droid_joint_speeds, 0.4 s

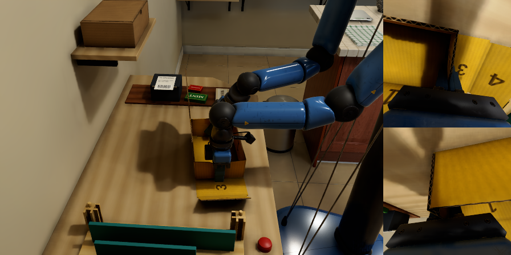R joints -21 5 89 -18 -65 29, 558 -99 30, 55 -10 -83, 10 99 -5, 15. L joints -9 25 65 0 -89 3, 571 132 15, 0 0 -100, 11 99 0, 6. Torso joints 831. Base. Camera 770 908 755, -12 -81 -57, -99 15 0

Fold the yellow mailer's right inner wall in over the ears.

[-0.01, 0.01, -0.04, -0.02, 0.00, 0.00, 0.75, 0.00, 0.00, 0.01, 0.00, 0.00, 0.00, 1.00, -0.001, 0.000, 0.000, 0.000]
